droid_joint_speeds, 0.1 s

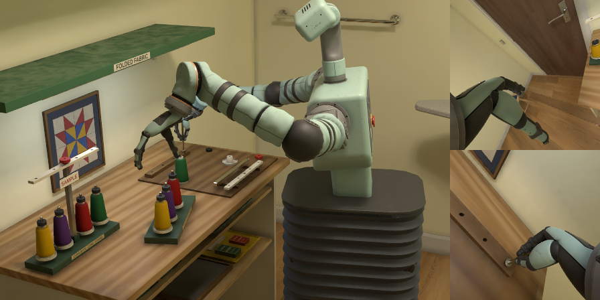R joints 53 55 -32 49 75 -59 26, 647 -496 83, 0 0 -100, 98 -21 0, 0, tips 13 32 104, 18 44 105, 3 46 105. L joints -9 103 42 104 114 -115 97, 409 522 394, 0 0 -100, -71 -71 0, 81, tips 13 10 103, 18 -89 104, 3 -90 105. Torso joints 245. Base. Camera -64 1917 948, 21 -92 -34, -98 -21 -3

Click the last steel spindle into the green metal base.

[0.06, 0.21, 0.06, 0.34, 0.11, -0.37, 0.27, 1.00, -0.009, 0.017, -0.003, 0.008, -0.024, -0.006, 0.000, -0.019, 0.003, 0.00, -0.02, 0.01, 0.01, 0.00, -0.02, 0.00, 0.00, 0.000, 0.000, 0.000, 0.000, 0.000, 0.000, 0.000, 0.000, 0.000, 0.000, 0.000, 0.000, 0.00]
